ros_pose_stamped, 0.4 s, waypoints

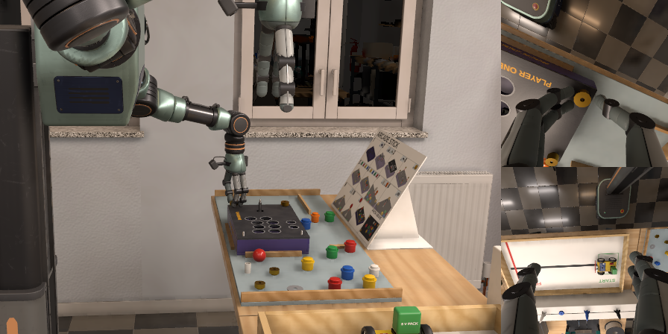R 330 -399 534, 0 0 -100, 0 100 0, 126, tips 0 -75 146, 12 74 147, -12 74 147. L 375 625 81, 0 0 -100, -36 93 0, 30, tips 0 24 145, 12 -23 146, -12 -23 147. Base. Camera 180 -1311 649, 12 96 -23, 99 -12 2
right_pose: {position: {x: 0.3298, y: -0.3986, z: 0.5343}, orientation: {x: 0.000, y: -1.000, z: 0.000, w: 0.001}}
right_gripper: {position: 0.1261}
right_thumb: {thumb_x: 0.0000, thumb_y: -0.0749, thumb_z: 0.1456}
right_index: {index_x: 0.0115, index_y: 0.0736, index_z: 0.1467}
right_middle: {middle_x: -0.0115, middle_y: 0.0736, middle_z: 0.1467}
left_pose: {position: {x: 0.3753, y: 0.6252, z: 0.0813}, orientation: {x: 0.182, y: -0.983, z: 0.001, w: 0.001}}
left_gripper: {position: 0.0295}
left_thumb: {thumb_x: 0.0000, thumb_y: 0.0238, thumb_z: 0.1449}
left_index: {index_x: 0.0115, index_y: -0.0230, index_z: 0.1463}
left_middle: {middle_x: -0.0115, middle_y: -0.0228, middle_z: 0.1466}
base: {forward: 0.0000, left: 0.0000, turn_left: 0.000}

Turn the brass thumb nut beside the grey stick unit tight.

right_pose: {position: {x: 0.3299, y: -0.3987, z: 0.5342}, orientation: {x: 0.000, y: -1.000, z: 0.000, w: 0.001}}
left_pose: {position: {x: 0.3740, y: 0.6232, z: 0.0814}, orientation: {x: 0.618, y: -0.786, z: 0.001, w: 0.001}}
left_gripper: {position: 0.0296}
left_thumb: {thumb_x: 0.0000, thumb_y: 0.0239, thumb_z: 0.1449}
left_index: {index_x: 0.0115, index_y: -0.0239, index_z: 0.1463}
left_middle: {middle_x: -0.0115, middle_y: -0.0234, middle_z: 0.1465}
base: {forward: -0.0001, left: 0.0000, turn_left: 0.000}
